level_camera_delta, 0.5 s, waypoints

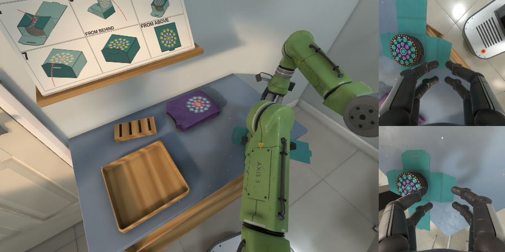R 308 528 513, -17 96 -23, 24 26 93, 47, tips 18 -37 147, 18 27 147, -18 30 147, -18 -28 147. L 207 529 300, 16 96 22, -24 25 -94, 12, tips 19 14 146, 18 -14 147, -18 -14 147, -18 14 146. Base. Camera 1399, -2 77 63, 100 2 0

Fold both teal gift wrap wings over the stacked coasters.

R505531514501507487471t500516500i500489499m500486499r500513499 L524532492500508512501t500501501i500500500m500500500r500500500 B500500500
